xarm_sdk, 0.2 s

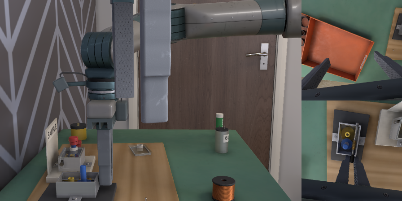R 689 -139 48, 0 0 -100, -28 -96 0, 12. L 697 176 268, 0 0 -100, 0 -100 0, 128. Base. Camera 790 563 338, -27 -95 -18, -96 27 0
right.set_servo_cartesian([688.8, -138.8, 47.9, -179.9, -0.1, -16.4])
right.set_gripper_position(79)
left.set_servo_cartesian([697.1, 175.8, 267.9, -180.0, 0.1, 0.0])
left.set_gripper_position(850)
base.move(0.0, 0.0, 0.0)

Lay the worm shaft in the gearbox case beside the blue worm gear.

right.set_servo_cartesian([688.7, -139.5, 46.8, -179.9, -0.1, -16.4])
right.set_gripper_position(179)
left.set_servo_cartesian([697.0, 175.9, 268.1, -180.0, 0.1, 0.0])
base.move(-0.1, 0.0, 0.0)
